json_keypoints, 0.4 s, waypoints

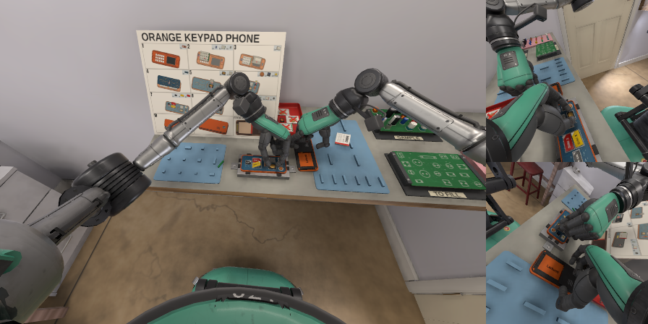R 505 -156 20, 0 -9 -100, -2 100 -9, 32, tips 16 15 108, 16 79 109, 6 44 74, -10 40 66, -22 39 59. L 432 -51 35, -43 -2 -90, -4 100 -1, 4, tips 15 -33 124, 16 -60 125, 6 -44 74, -10 -41 65, -22 -40 58. Base. Head 5 46. Camera 133 7 431, 59 6 -80, 8 -100 -1
{"right": {"points": [505.7, -145.6, 139.7, 506.1, -182.1, 22.5, 504.8, -130.8, 17.9], "thumb": [15.8, 14.9, 108.4], "index": [15.7, 79.3, 109.2], "middle": [6.2, 43.7, 74.1], "ring": [-10.0, 40.3, 65.7], "little": [-21.7, 38.9, 59.4]}, "left": {"points": [483.1, -47.6, 143.2, 431.6, -38.6, 34.5, 432.5, -62.5, 34.8], "thumb": [15.3, -33.0, 124.0], "index": [15.5, -60.2, 125.3], "middle": [6.2, -43.7, 74.0], "ring": [-9.9, -41.1, 64.8], "little": [-21.7, -39.9, 58.0]}, "base": [0.0, 0.0, 0.000], "head": [0.084, 0.804]}

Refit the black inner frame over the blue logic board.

{"right": {"points": [505.7, -145.6, 139.7, 506.1, -182.2, 22.6, 504.8, -130.7, 17.9], "thumb": [16.1, 15.2, 108.2], "index": [15.2, 79.5, 109.5], "middle": [6.3, 43.8, 73.5], "ring": [-10.1, 40.1, 65.9], "little": [-21.2, 39.2, 59.5]}, "left": {"points": [481.5, -20.8, 177.1, 430.6, -13.7, 68.0, 432.6, -38.2, 68.2], "thumb": [15.2, -33.5, 124.0], "index": [15.4, -61.3, 125.2], "middle": [6.1, -43.6, 73.4], "ring": [-9.9, -40.5, 65.0], "little": [-20.9, -38.8, 59.8]}, "base": [0.0, 0.1, 0.000]}
